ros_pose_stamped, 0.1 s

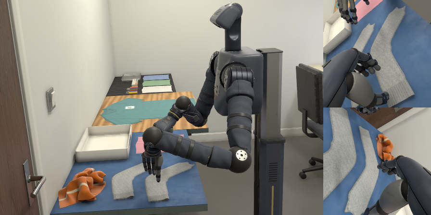R 397 35 112, 35 -9 -93, 60 78 15, 96, tips 15 -12 123, 21 106 124, 4 106 125, -13 107 122, -28 104 102. L 409 320 94, 0 0 -100, -8 100 0, 48, tips 15 -15 124, 21 -78 125, 4 -79 125, -12 -79 122, -27 -81 109. Base. Camera 372 1731 748, 0 -97 -26, -100 1 -6
right_pose: {position: {x: 0.3975, y: 0.0352, z: 0.1121}, orientation: {x: 0.329, y: 0.926, z: 0.015, w: 0.184}}
right_gripper: {position: 0.0960}
right_thumb: {thumb_x: 0.0151, thumb_y: -0.0121, thumb_z: 0.1231}
right_index: {index_x: 0.0211, index_y: 0.1057, index_z: 0.1242}
right_middle: {middle_x: 0.0040, middle_y: 0.1063, middle_z: 0.1253}
right_ring: {ring_x: -0.0125, ring_y: 0.1067, ring_z: 0.1216}
right_little: {little_x: -0.0281, little_y: 0.1044, little_z: 0.1022}
left_pose: {position: {x: 0.4090, y: 0.3203, z: 0.0935}, orientation: {x: -0.041, y: 0.999, z: -0.001, w: 0.001}}
left_gripper: {position: 0.0484}
left_thumb: {thumb_x: 0.0152, thumb_y: -0.0151, thumb_z: 0.1242}
left_index: {index_x: 0.0210, index_y: -0.0782, index_z: 0.1254}
left_middle: {middle_x: 0.0041, middle_y: -0.0788, middle_z: 0.1252}
left_ring: {ring_x: -0.0124, ring_y: -0.0793, ring_z: 0.1216}
left_little: {little_x: -0.0275, little_y: -0.0813, little_z: 0.1087}
base: {forward: 0.0000, left: 0.0000, turn_left: 0.000}

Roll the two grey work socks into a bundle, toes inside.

right_pose: {position: {x: 0.3657, y: 0.0425, z: 0.1122}, orientation: {x: 0.372, y: 0.924, z: 0.012, w: 0.092}}
right_thumb: {thumb_x: 0.0149, thumb_y: -0.0120, thumb_z: 0.1231}
right_ring: {ring_x: -0.0126, ring_y: 0.1067, ring_z: 0.1216}
right_little: {little_x: -0.0282, little_y: 0.1043, little_z: 0.1022}
left_pose: {position: {x: 0.4090, y: 0.3202, z: 0.0933}, orientation: {x: -0.041, y: 0.999, z: -0.001, w: 0.001}}
left_thumb: {thumb_x: 0.0154, thumb_y: -0.0149, thumb_z: 0.1242}
left_index: {index_x: 0.0210, index_y: -0.0780, index_z: 0.1254}
left_middle: {middle_x: 0.0041, middle_y: -0.0794, middle_z: 0.1254}
left_ring: {ring_x: -0.0125, ring_y: -0.0793, ring_z: 0.1216}
